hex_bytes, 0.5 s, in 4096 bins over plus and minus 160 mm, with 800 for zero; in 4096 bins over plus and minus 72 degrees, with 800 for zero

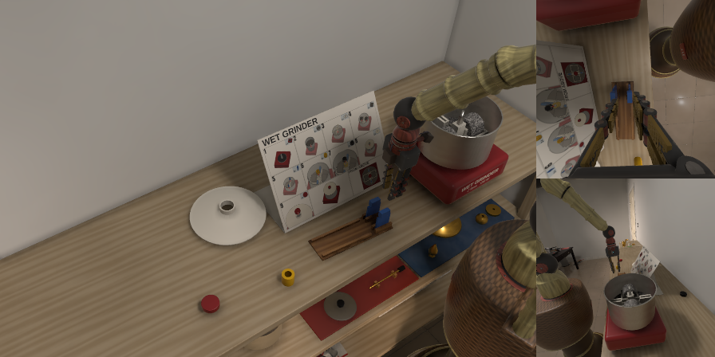R 339 1190 1093, -2 100 3, 47 3 -88, 29. Base. Camera 1360, 0 73 69, 100 1 0

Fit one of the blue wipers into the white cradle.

77883791F7E3804806C6C800800800
